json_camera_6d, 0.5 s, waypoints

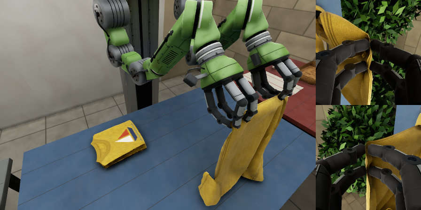R 182 35 325, 37 93 -4, -35 18 92, 0, tips 18 -10 145, 18 6 143, -18 7 144, -18 -9 145. L 349 -29 402, 37 93 -4, 35 -18 -92, 0, tips 18 9 144, 18 -6 143, -18 -8 144, -18 8 144. Base. Camera 612, 2 -74 -67
{"right": {"position": [0.182, 0.035, 0.325], "rotation": [-0.862, 0.322, -0.391, -0.349, 0.180, 0.920], "gripper": 0.000, "thumb": [0.018, -0.010, 0.145], "index": [0.018, 0.006, 0.143], "middle": [-0.018, 0.007, 0.144], "ring": [-0.018, -0.009, 0.145]}, "left": {"position": [0.349, -0.029, 0.402], "rotation": [0.862, -0.322, 0.391, 0.351, -0.178, -0.919], "gripper": 0.000, "thumb": [0.018, 0.009, 0.144], "index": [0.018, -0.006, 0.143], "middle": [-0.018, -0.008, 0.144], "ring": [-0.018, 0.008, 0.144]}, "base": [0.000, 0.000, 0.000]}

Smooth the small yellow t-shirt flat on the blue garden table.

{"right": {"position": [0.158, 0.036, 0.392], "rotation": [-0.863, 0.322, -0.391, -0.388, 0.074, 0.919], "gripper": 0.000, "thumb": [0.018, 0.015, 0.130], "index": [0.018, -0.025, 0.122], "middle": [-0.018, -0.026, 0.122], "ring": [-0.018, 0.026, 0.121]}, "left": {"position": [0.324, -0.028, 0.469], "rotation": [0.862, -0.325, 0.389, 0.384, -0.083, -0.920], "gripper": 0.000, "thumb": [0.018, -0.015, 0.130], "index": [0.018, 0.026, 0.121], "middle": [-0.018, 0.026, 0.122], "ring": [-0.018, -0.026, 0.121]}, "base": [0.000, 0.000, 0.000]}
